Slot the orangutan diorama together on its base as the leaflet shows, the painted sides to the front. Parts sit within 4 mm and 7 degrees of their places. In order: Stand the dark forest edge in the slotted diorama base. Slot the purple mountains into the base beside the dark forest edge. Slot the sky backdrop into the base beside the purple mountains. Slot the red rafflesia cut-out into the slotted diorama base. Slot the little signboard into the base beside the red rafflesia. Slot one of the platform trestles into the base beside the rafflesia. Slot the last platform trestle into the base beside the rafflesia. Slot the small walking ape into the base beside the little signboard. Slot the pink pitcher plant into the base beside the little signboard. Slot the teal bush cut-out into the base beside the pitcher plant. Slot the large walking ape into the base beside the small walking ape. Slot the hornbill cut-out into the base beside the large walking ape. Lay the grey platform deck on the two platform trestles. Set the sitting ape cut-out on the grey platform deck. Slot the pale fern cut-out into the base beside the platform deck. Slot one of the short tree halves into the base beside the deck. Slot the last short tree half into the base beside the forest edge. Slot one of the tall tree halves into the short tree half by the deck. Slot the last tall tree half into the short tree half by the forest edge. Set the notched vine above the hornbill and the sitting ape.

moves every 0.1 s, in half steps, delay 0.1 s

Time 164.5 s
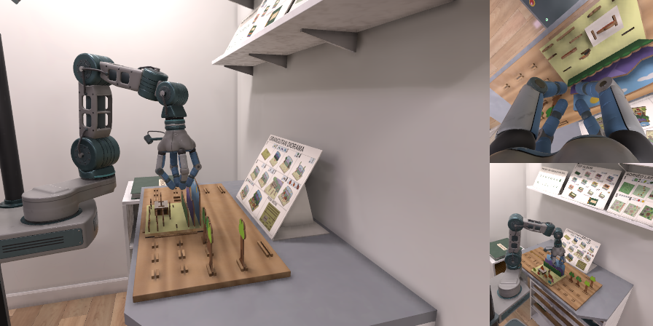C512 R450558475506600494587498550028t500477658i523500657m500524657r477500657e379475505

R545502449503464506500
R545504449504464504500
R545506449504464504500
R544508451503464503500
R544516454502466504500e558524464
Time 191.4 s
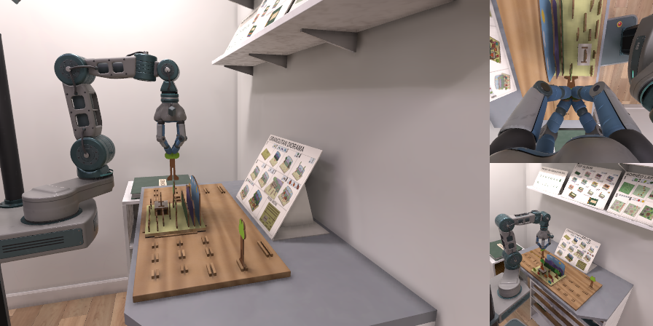C512 R434540517499600500412499547005t500488656i512500657m500512656r489500657e362475507

R500512500
R500512500
R500510500
R500510500
R500512500
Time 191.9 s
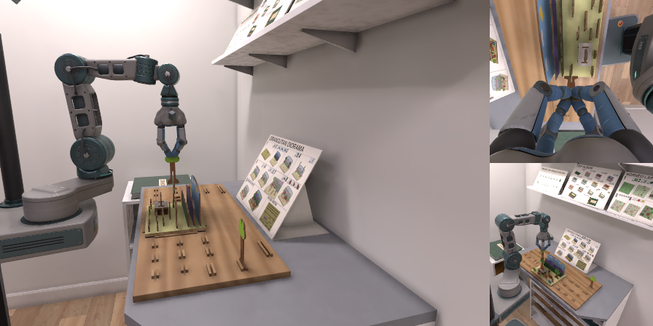C512 R434542517499600500412499547005t500488656i512500657m500512656r489500657e362475508

R500512500
R500512500
R500512500e500498508
R499512499
R500510500
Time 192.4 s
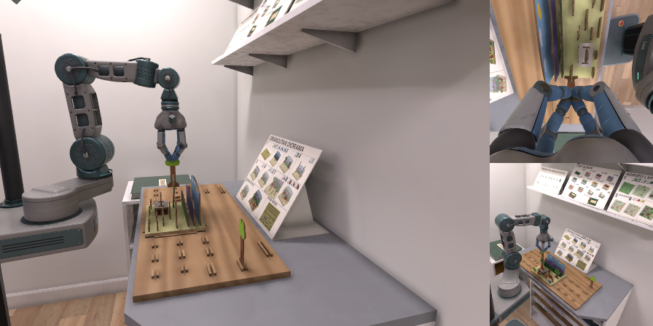C512 R434546517499600500412499547005t500488656i512500657m500512656r489500657e363475508

R501510499
R500512500
R499512501
R500512500
R501512499m501479486
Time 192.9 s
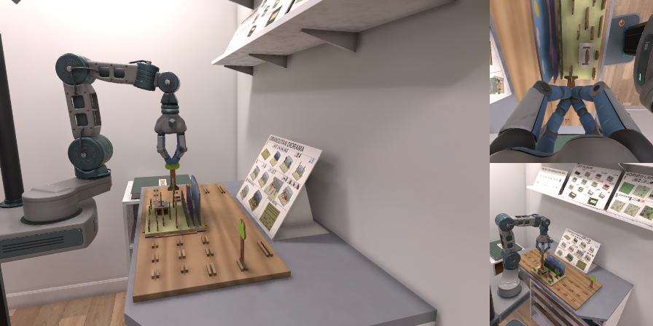C512 R433549517499600500412499547005t500488656i512500657m500512656r489500657e363475509

R500512500m501479486
R500510500m501479486
R500510500m501479486
R500512500i477500486m501479487
R500512500m501479487
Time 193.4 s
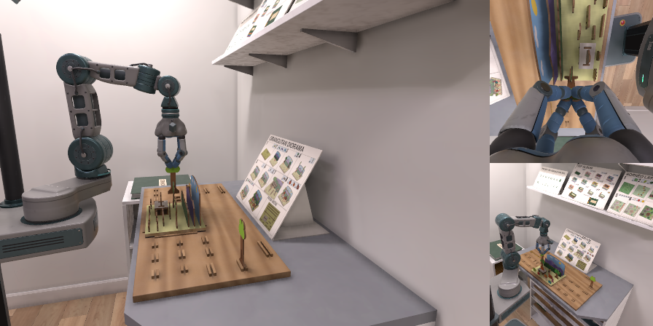C512 R434552517499600500412499547005t500488656i512500657m500512656r489500657e363475509

R499512499m501479486
R499510499m501479486
R499510499m501479486
R500512500m501479486
R500512500m501479486
